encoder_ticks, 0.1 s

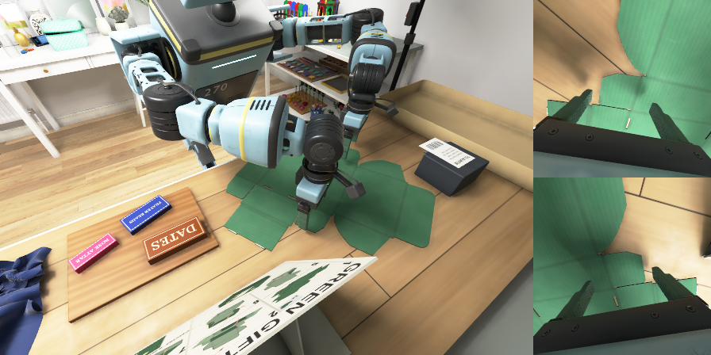R joints 126 14 -96 53 -82 86 -161, 664 -124 39, -3 6 -100, 33 -94 -7, 101. L joints 134 31 -104 91 -81 77 -102, 567 144 39, 2 -6 -100, 34 -94 6, 100. Torso joints 294. Base. Camera 888 -439 503, -57 44 -69, 63 77 -2
3487,2210,960,2653,1120,3031,218,101,3570,2403,864,3087,1126,2929,888,100,294,0,0,2048

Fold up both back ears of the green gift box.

3465,2207,955,2649,1110,3011,216,101,3550,2401,857,3086,1109,2913,891,100,294,0,0,2048
